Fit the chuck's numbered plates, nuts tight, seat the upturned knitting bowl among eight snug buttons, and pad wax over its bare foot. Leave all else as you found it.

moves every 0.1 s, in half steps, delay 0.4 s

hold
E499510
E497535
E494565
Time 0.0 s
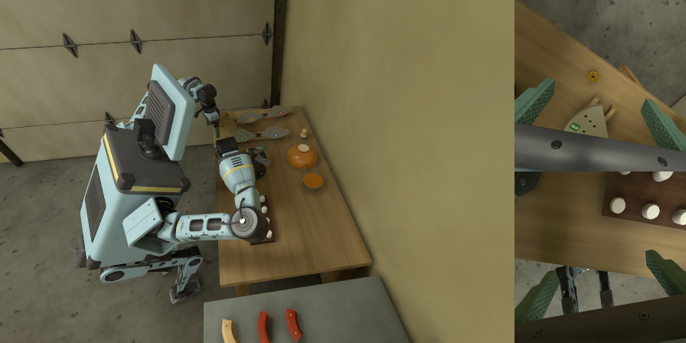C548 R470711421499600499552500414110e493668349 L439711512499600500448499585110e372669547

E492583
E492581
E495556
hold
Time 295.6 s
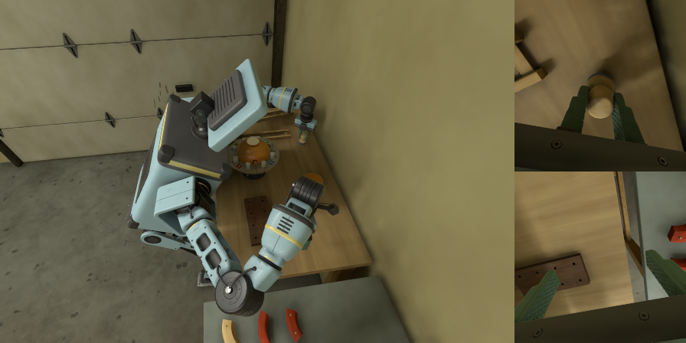C548 R533690355500600500515500401110e488665299 L563736526500600500587500451028e488675548

hold
L500478498
L500458488
L500456458
L501468427
L504476408e523484467
L503484401e528482460
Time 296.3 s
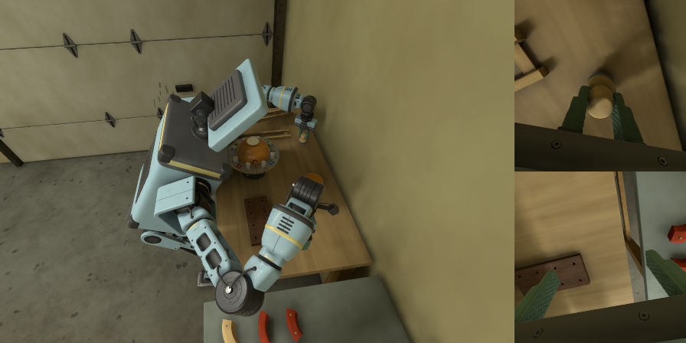C548 R533690355500600500515500401110e488665299 L563733526500600500587500451028e488675548

L501488397
L503488399
L503488399
L503486399
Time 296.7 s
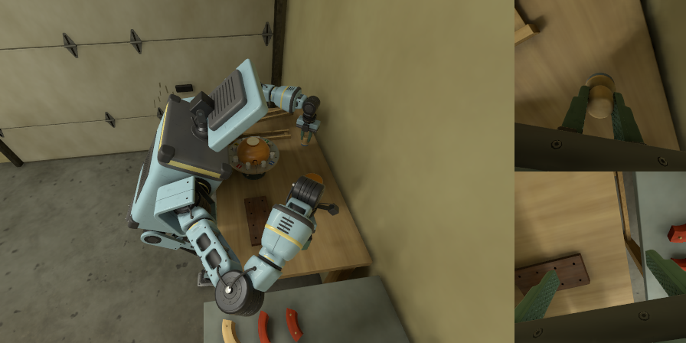C548 R533690355500600500515500401110e488665299 L563726510500600500587500451028e492671544

L501488399e527492439
L501488397e526488433
L503488399e528490425
L503490401e521494426
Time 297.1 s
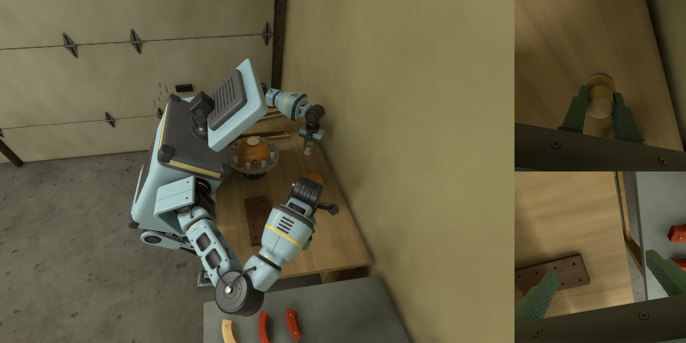C548 R533690355500600500515500401110e488665299 L563724488500600500587500451028e499669533

L503492403e520496422
L501498411e515500425
L500510433
L500518458
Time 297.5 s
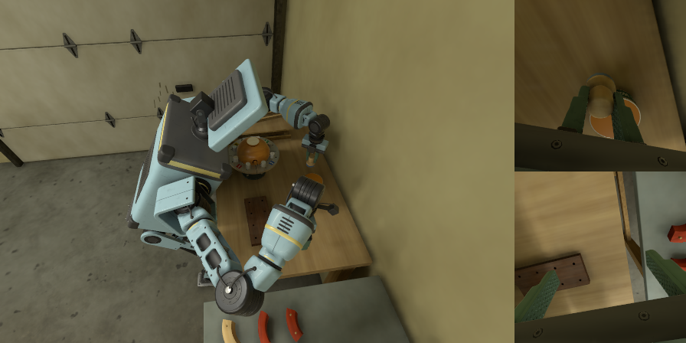C548 R533690355500600500515500401110e488665299 L564721466500600500587500451028e505668519

L501516480
hold
hold
hold
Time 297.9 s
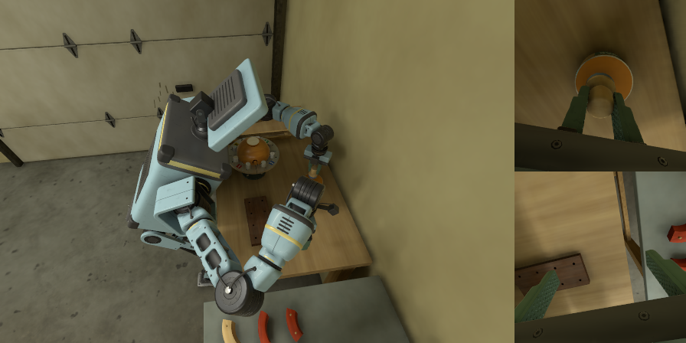C548 R533690355500600500515500401110e488665299 L564722449500600500587500451028e508668503

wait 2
L500504500
L500510500
L500512500
L500512502
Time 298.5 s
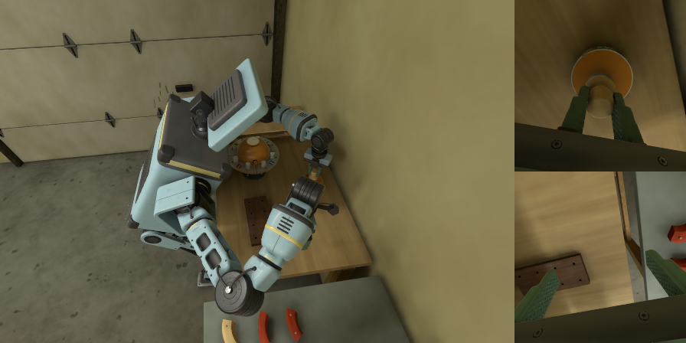C548 R533690355500600500515500401110e488665299 L564723447500600500587500451028e508669501

L500512502
L500512500
L500512498
L500510500
